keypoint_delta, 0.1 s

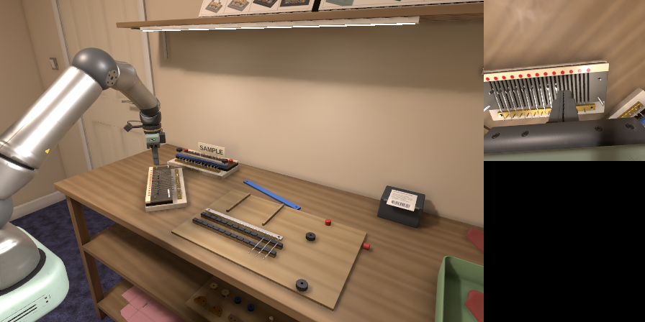R -339 439 1059, 0 100 0, -24 0 97, 1. Base. Camera 1343, 0 38 92, 100 0 0

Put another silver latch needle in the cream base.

R500519499499500504501500496 B500500500
